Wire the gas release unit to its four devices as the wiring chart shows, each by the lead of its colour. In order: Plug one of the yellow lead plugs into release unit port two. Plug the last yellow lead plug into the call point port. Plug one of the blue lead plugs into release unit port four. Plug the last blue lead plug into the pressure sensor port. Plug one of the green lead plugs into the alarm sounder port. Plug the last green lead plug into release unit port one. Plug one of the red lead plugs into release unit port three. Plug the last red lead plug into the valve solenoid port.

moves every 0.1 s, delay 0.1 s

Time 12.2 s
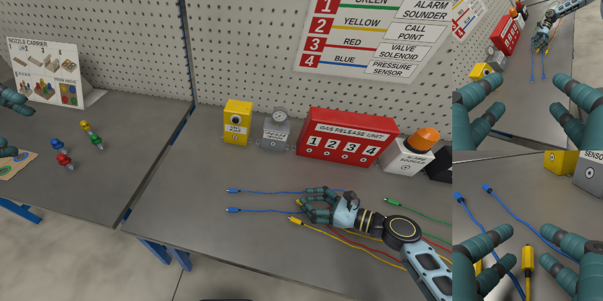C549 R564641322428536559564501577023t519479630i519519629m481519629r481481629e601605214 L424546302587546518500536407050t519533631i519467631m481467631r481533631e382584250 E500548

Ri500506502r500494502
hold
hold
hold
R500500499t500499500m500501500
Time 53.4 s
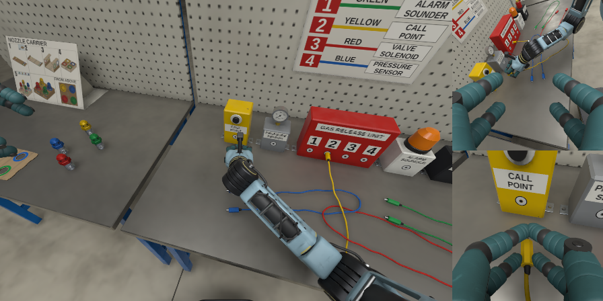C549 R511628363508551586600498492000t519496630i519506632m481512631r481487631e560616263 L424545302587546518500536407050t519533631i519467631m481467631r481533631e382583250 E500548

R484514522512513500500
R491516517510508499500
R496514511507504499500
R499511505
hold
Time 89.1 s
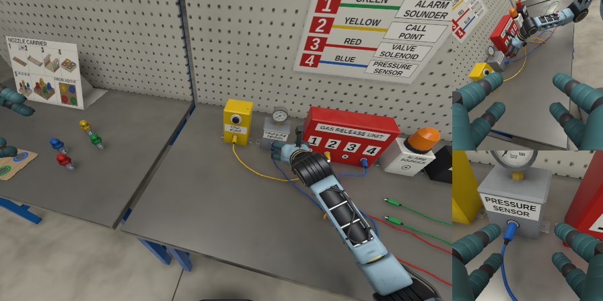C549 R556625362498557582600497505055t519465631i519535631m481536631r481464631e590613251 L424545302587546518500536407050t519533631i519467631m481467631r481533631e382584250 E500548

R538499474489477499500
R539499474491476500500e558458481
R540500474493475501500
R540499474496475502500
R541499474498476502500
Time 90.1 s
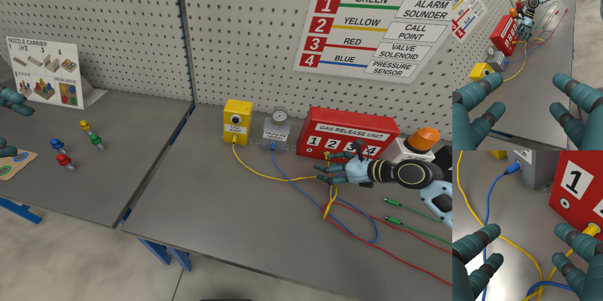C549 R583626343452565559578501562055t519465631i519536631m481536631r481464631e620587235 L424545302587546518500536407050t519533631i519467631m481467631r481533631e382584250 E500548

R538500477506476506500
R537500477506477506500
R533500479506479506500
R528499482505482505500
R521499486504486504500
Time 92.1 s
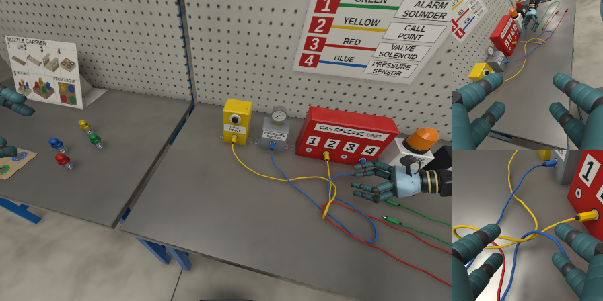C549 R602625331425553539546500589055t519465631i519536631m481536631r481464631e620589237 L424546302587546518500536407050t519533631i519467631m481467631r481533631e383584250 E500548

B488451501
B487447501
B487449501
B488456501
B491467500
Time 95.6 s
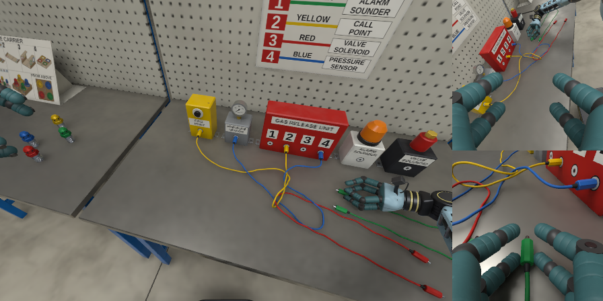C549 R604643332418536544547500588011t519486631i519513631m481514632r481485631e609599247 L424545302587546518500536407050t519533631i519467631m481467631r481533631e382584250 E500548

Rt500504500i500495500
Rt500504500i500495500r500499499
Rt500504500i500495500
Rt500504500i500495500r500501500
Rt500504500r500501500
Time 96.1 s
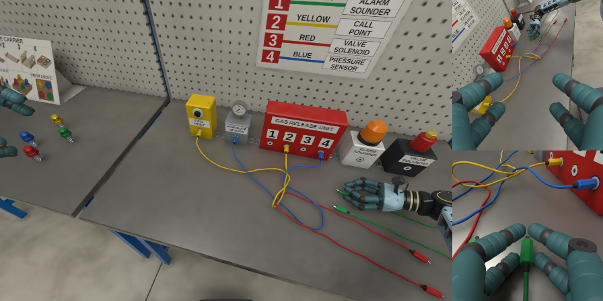C549 R604643332418536544547500588000t519492631i519507631m481514631r481484631e610599247 L424545302587546518500536407050t519533631i519467631m481467631r481533631e382584250 E500548

Rt500503499i500494497m500493498r500507498
Rt500510494i500483490m500482492r500518492
R500497499501501500500t500517489i500472481m500471483r500529484
R500490499500502500500t500520487i500470478m500468480r500532481
R500480499499505498500
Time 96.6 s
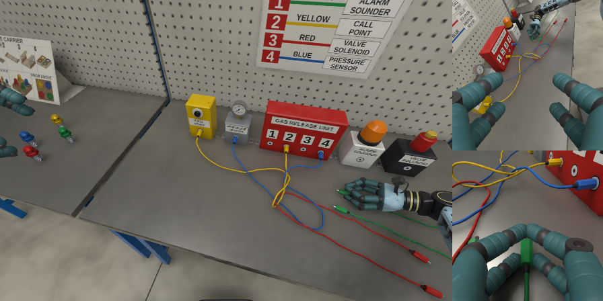C549 R604643332418536545548500588000t519494629i519504630m481511630r481486630e610599246 L424545302587546518500536407050t519533631i519467631m481467631r481533631e381584250 E500548

R502469500497510496500
R503464500495514494500t500518489
R503467502493518493500
R504475503491519492500e515479467
R505482504490520491500
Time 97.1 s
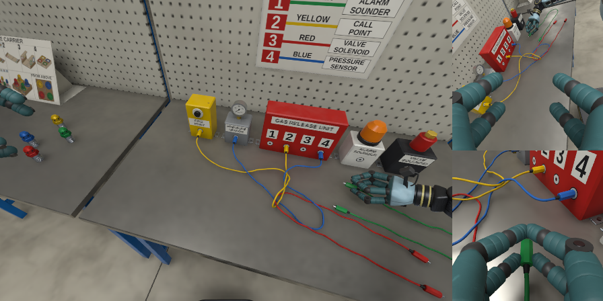C548 R605632333431546555563502577000t519495629i519504630m481511630r481486630e615594233 L424545302587546518500536407050t519533631i519467631m481467631r481533631e381584250 E500548

R505486505489520491500
R506488505489521491500
R506489505490522491500
R507491505492522492500
R507493505494523493500
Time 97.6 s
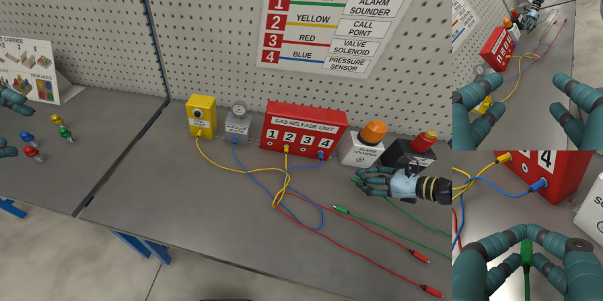C549 R608628335453562563581503558000t519495629i519504630m481511630r481486630e619586226 L424545302587546518500536407050t519533631i519467631m481467631r481533631e382584250 E500548

R507495504497524494500
R507496503500525496500
R508498503504525497500
R508500502507525498500
R508502501510524500500
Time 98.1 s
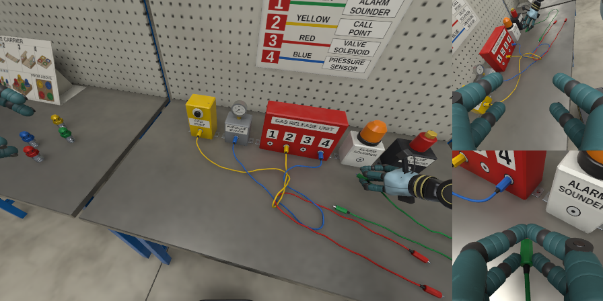C549 R612627337480566573596498528000t519495629i519504630m481511630r481486630e622580222 L424545302587546518500536407050t519533631i519467631m481467631r481533631e382584250 E500548

R508503501512523501500
R508504501513523501500
R508505501514522501500
R508505501514522501500
R507507502514521501500
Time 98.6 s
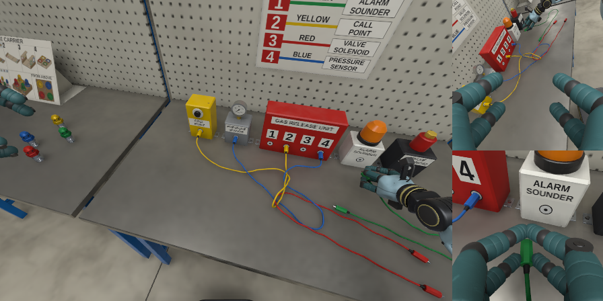C548 R616628338504553585600497497000t519495629i519504630m481511630r481486630e613592216 L424545302587546518500536407050t519533631i519467631m481467631r481533631e381584250 E500548

R507510504514519501500
R506513506513515500500
R504515508510510499500
R503514508507506499500
hold
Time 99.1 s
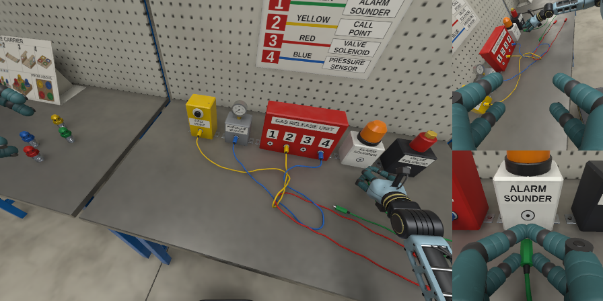C549 R619633341523537590597500476000t519495629i519504630m481511630r481486630e592611217 L424545302587546518500536407050t519533631i519467631m481467631r481533631e382584250 E500548

R501505502
hold
R500501499501500500500
R500500499
hold
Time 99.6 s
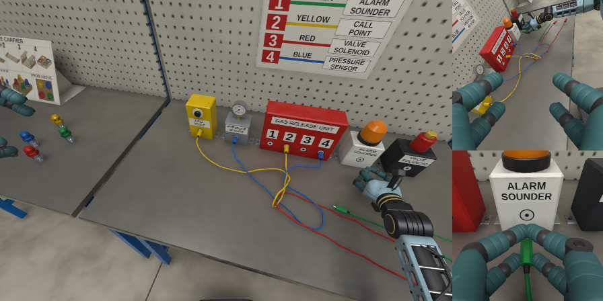C548 R620634342524535590597500475000t519495629i519504630m481511630r481486630e590613217 L424545302587546518500536407050t519533631i519467631m481467631r481533631e382584250 E500548

hold
R502499504499501500500
R504500514497501501500
R507500525495501502500
R508500531495501502500
R509500531496501501500
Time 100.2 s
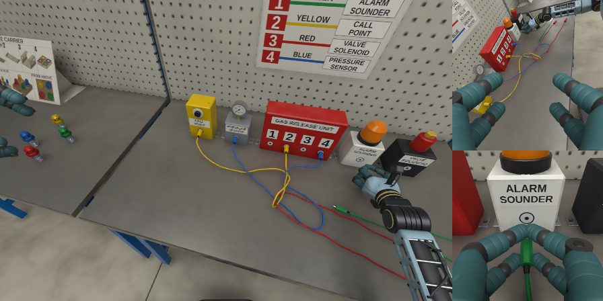C548 R621634346524538589596500474000t519495629i519504630m481511630r481486630e591613222 L424545302587546518500536407050t519533631i519467631m481467631r481533631e382584251 E500548

R508499525
R506499519
R504499515
R504499513
R504500513
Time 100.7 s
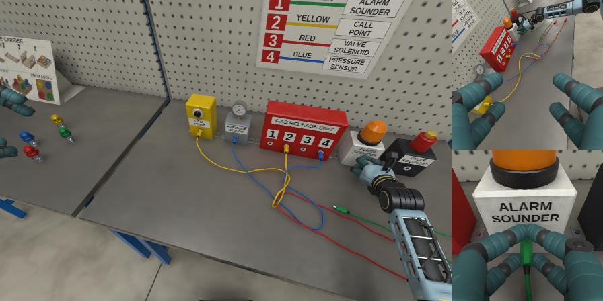C548 R623634355525541588596500473000t519495629i519504630m481511630r481486630e594613232 L424545302587546518500536407050t519533631i519467631m481467631r481533631e382584250 E500548

R504500510501500500500
R503501507503500499500
R503501507504500499500
R503501507506500498500
R503501508
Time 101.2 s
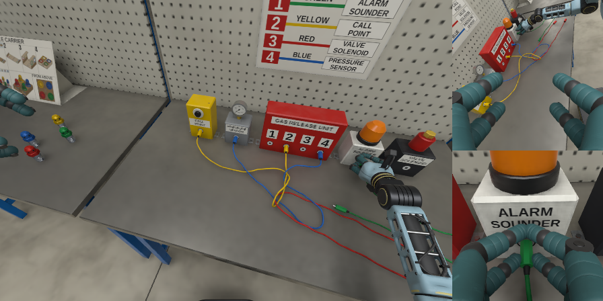C548 R624634358525540588596500473000t519494629i519504630m481511630r481487630e594614235 L424545302587546518500536407050t519533631i519467631m481467631r481533631e382584252 E500548

R503501508505500499500
hold
hold
hold
hold
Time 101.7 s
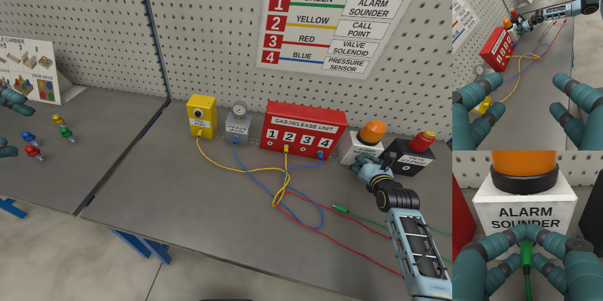C548 R624634358525536590596500473000t519494629i519504630m481511630r481487630e593614235 L424545302587546518500537407050t519533631i519467631m481467631r481533631e382584252 E500548

R500502499501500500500
R499501497
R499501497
hold
hold
R500500498501500499500
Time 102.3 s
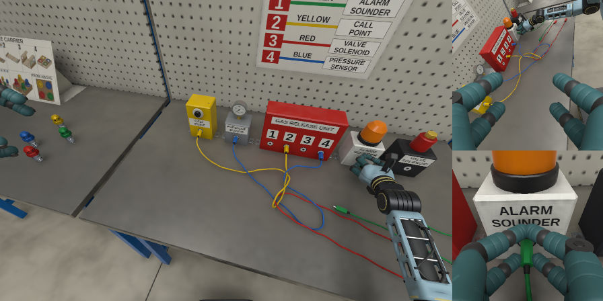C549 R623634356525536590596500473000t519494629i519504630m481511630r481487630e592614232 L424546302587546518500536407050t519533631i519467631m481467631r481533631e382584250 E500548

hold
hold
R500500499i500472480m500470481r500530482
Rt500508495i500484489m500480489r500520490
R500499499t500488501i500509499m500503499r500498499
R500497498t500476502i500527501m500520501r500482501
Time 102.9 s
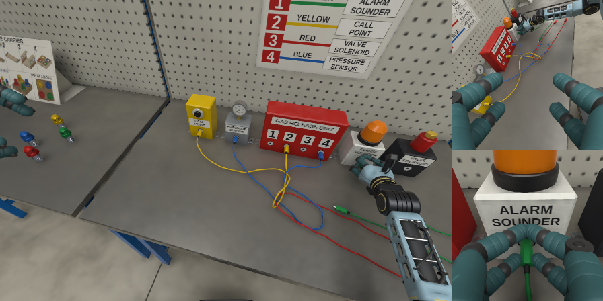C549 R623634356525535590596500473000t519494629i519504630m481511630r481486630e592614232 L424545302587546518500536407050t519533631i519467631m481467631r481533631e382584250 E500548

R499491495498499501500t500478502i500529502m500523501r500479501
R498484490496496501500t500481501m500522501r500480501
R496476484493492501500t500491500m500511500r500490500
R493472479489488501500m500503500r500497500
R488475477487483501500
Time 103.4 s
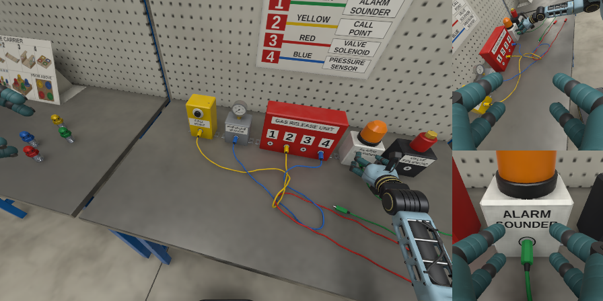C549 R623630352521540589597499478048t519467631i519532631m481534631r481466631e599610227 L424545302587546518500536407050t519533631i519467631m481467631r481533631e382584250 E500548

R484483477485480500500
R482491478485478499500
R481496480485477499500
R481498480486476499500
R481500479487476500500
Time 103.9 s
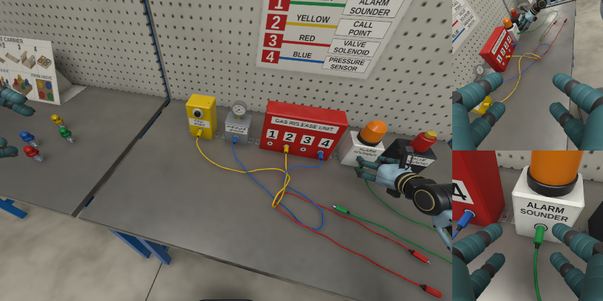C548 R616625344499556583600497504050t519467631i519533631m481534631r481466631e615592222 L424545302587546518500536407050t519533631i519467631m481467631r481533631e382584250 E500548

R481501478489475500500
R481502477492474501500
R481503476495473501500
R481504476498473502500
R482504476500473503500
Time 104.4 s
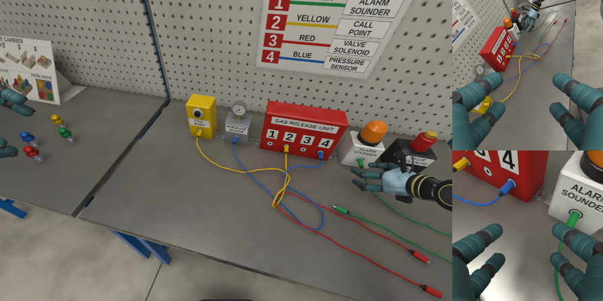C549 R609626336476566571594499534050t519467631i519533631m481534631r481466631e619585220 L424545302587546518500536407050t519533631i519467631m481467631r481533631e382584250 E500548

R482505476502473504500
R482506476503473505500
R483507476504473505500
R483507476505474506500
R483507476506474506500
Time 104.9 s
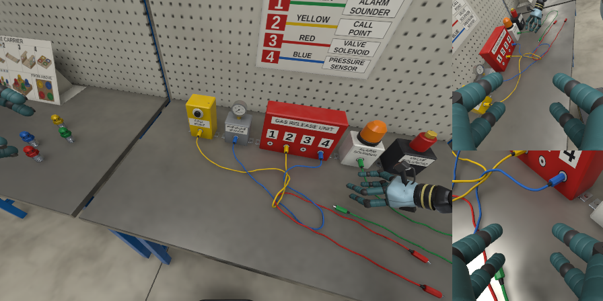C548 R600629326447563557574502567050t519467631i519533631m481534631r481466631e616589219 L424545302587546518500536407050t519533631i519467631m481467631r481533631e382584250 E500548

R485506478506477506500
R487506481506479505500
R490504485505484504500
R493503489504488503500e500501505
hold
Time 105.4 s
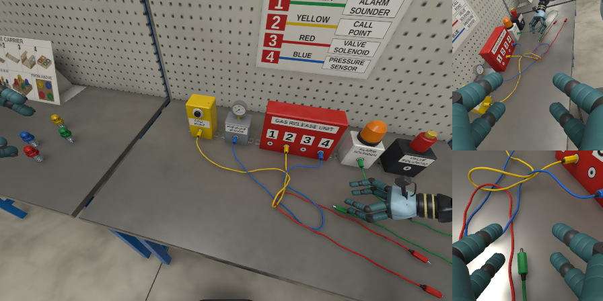C548 R595631318429555545553500585050t519467631i519533631m481534631r481466631e615592220 L424545302587546518500536407050t519533631i519467631m481467631r481533631e382584250 E500548

R498501496
hold
hold
hold
hold
R502510499502499506500t500505500i500495500m500495500r500505500
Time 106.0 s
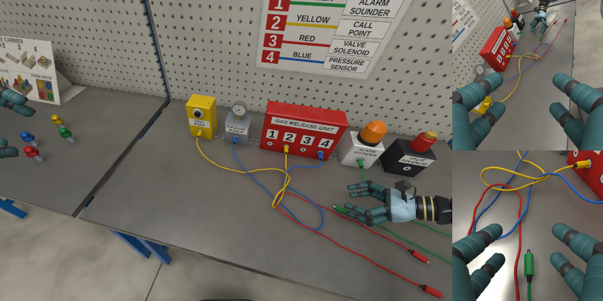C548 R594632317426553541548499588050t519467631i519533631m481534631r481466631e615592221 L424546302587546518500536407050t519533631i519467631m481467631r481533631e382584250 E500548

R504520499505499511500
R505529499507499514500t500505500i500495500m500495500
R504531499507499513500t500505500i500495500m500495500r500505500
R502526499505499510500t500505500i500495500m500495500r500505500
R500519498t500505500i500495500m500495500r500505500
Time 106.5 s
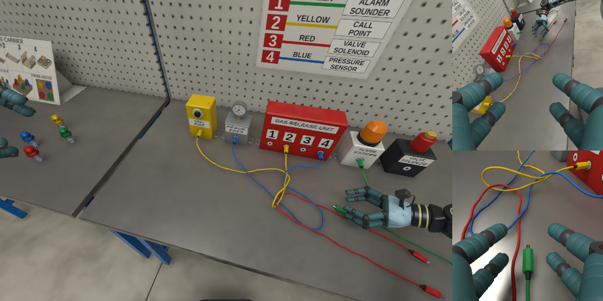C549 R595639317419541543547500588040t519472631i519528631m481529631r481471631e611598225 L424546302587546518500536407050t519533631i519467631m481467631r481533631e382584250 E500548

R499511498t500505500i500495500m500495500r500505500
Rt500505500i500495500m500495500r500505500
R500502499t500505500i500495500m500495500r500505500
Rt500505500i500495500m500495500r500505500
Rt500505500i500495500m500495500r500505500
